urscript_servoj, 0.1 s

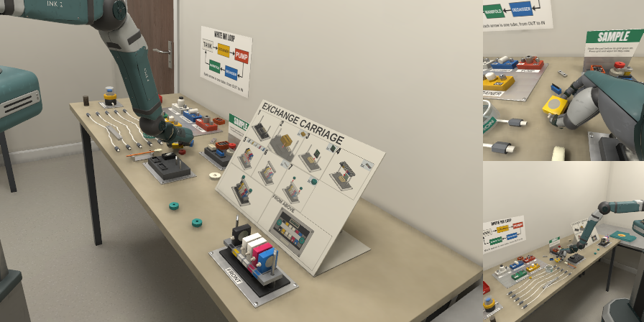R joints 19 86 74 -34 57, 720 -189 20, 60 33 -73, 48 -88 0, 24, tips 15 19 124, 15 71 125, 6 44 69. Torso joints 835. Base. Camera -479 -528 541, 90 8 -42, 12 -99 7
servoj([0.3321, 1.4947, 1.2956, -0.5980, 1.0019])
rq_move(192)
set_thumb([0.015, 0.019, 0.124])
set_index([0.015, 0.071, 0.125])
set_middle([0.006, 0.044, 0.069])
set_torso([0.835])
set_base([0.000, 0.000, 0.0000])

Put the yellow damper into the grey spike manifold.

servoj([0.3527, 1.3982, 1.4159, -0.6129, 1.0062])
rq_move(232)
set_thumb([0.016, 0.024, 0.124])
set_index([0.016, 0.066, 0.124])
set_middle([0.006, 0.044, 0.067])
